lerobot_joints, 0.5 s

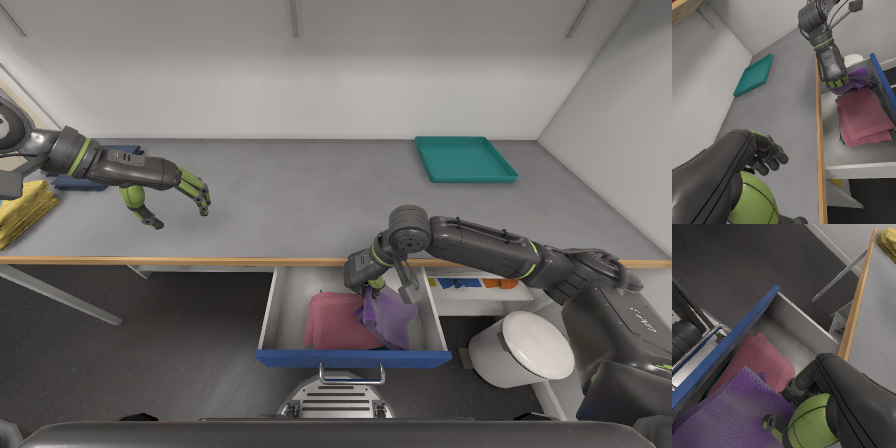R joints 60 39 -73 123 73 -79 -11, 328 -72 849, 0 -27 -96, 1 96 -27, 1, tips 24 31 124, 21 49 125, 4 45 124, -13 47 121, -28 49 109. L joints 68 79 -46 113 112 -78 -27, 391 294 1046, 1 -1 -100, -47 88 -1, 63, tips 15 -8 125, 21 -85 125, 4 -85 125, -13 -86 122, -28 -88 109. Torso joints 388. Base. Head 0 49. Camera 100 1 1354, 66 0 -75, 0 -100 0
{"right_j1.pos": 59.8, "right_j2.pos": 38.8, "right_j3.pos": -72.7, "right_j4.pos": 123.2, "right_j5.pos": 72.9, "right_j6.pos": -78.9, "right_j7.pos": -10.8, "right_grip.pos": 1, "right_thumb_x.pos": 23.5, "right_thumb_y.pos": 30.7, "right_thumb_z.pos": 123.8, "right_index_x.pos": 21.4, "right_index_y.pos": 49.5, "right_index_z.pos": 125.4, "right_middle_x.pos": 4.2, "right_middle_y.pos": 44.6, "right_middle_z.pos": 124.5, "right_ring_x.pos": -12.7, "right_ring_y.pos": 47.2, "right_ring_z.pos": 121.4, "right_little_x.pos": -27.5, "right_little_y.pos": 48.7, "right_little_z.pos": 109.2, "left_j1.pos": 67.9, "left_j2.pos": 79.0, "left_j3.pos": -46.2, "left_j4.pos": 113.2, "left_j5.pos": 112.1, "left_j6.pos": -78.0, "left_j7.pos": -26.7, "left_grip.pos": 65, "left_thumb_x.pos": 14.5, "left_thumb_y.pos": -7.7, "left_thumb_z.pos": 124.6, "left_index_x.pos": 21.1, "left_index_y.pos": -85.3, "left_index_z.pos": 125.3, "left_middle_x.pos": 4.1, "left_middle_y.pos": -85.4, "left_middle_z.pos": 125.4, "left_ring_x.pos": -12.7, "left_ring_y.pos": -86.2, "left_ring_z.pos": 121.8, "left_little_x.pos": -27.9, "left_little_y.pos": -87.9, "left_little_z.pos": 109.3, "t1.pos": 387.5, "forward.pos": 0.0, "left.pos": 0.0, "turn_left.pos": 0.0, "pan.pos": 0.0, "tilt.pos": 48.7}

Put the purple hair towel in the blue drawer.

{"right_j1.pos": 58.0, "right_j2.pos": 31.9, "right_j3.pos": -76.1, "right_j4.pos": 118.6, "right_j5.pos": 67.3, "right_j6.pos": -78.3, "right_j7.pos": -8.4, "right_grip.pos": 0, "right_thumb_x.pos": 21.7, "right_thumb_y.pos": 73.5, "right_thumb_z.pos": 100.7, "right_index_x.pos": 17.3, "right_index_y.pos": 23.1, "right_index_z.pos": 110.5, "right_middle_x.pos": 5.5, "right_middle_y.pos": 34.9, "right_middle_z.pos": 118.0, "right_ring_x.pos": -12.6, "right_ring_y.pos": 47.1, "right_ring_z.pos": 122.1, "right_little_x.pos": -27.6, "right_little_y.pos": 49.4, "right_little_z.pos": 109.2, "left_j1.pos": 67.9, "left_j2.pos": 79.0, "left_j3.pos": -46.2, "left_j4.pos": 113.3, "left_j5.pos": 112.1, "left_j6.pos": -78.0, "left_j7.pos": -26.6, "left_grip.pos": 66, "left_thumb_x.pos": 14.4, "left_thumb_y.pos": -6.9, "left_thumb_z.pos": 124.8, "left_index_x.pos": 20.9, "left_index_y.pos": -86.0, "left_index_z.pos": 125.6, "left_middle_x.pos": 4.1, "left_middle_y.pos": -85.6, "left_middle_z.pos": 125.4, "left_ring_x.pos": -12.8, "left_ring_y.pos": -86.2, "left_ring_z.pos": 121.8, "left_little_x.pos": -27.9, "left_little_y.pos": -88.3, "left_little_z.pos": 109.3, "t1.pos": 387.5, "forward.pos": 0.0, "left.pos": 0.1, "turn_left.pos": 0.0, "pan.pos": 0.0, "tilt.pos": 48.7}
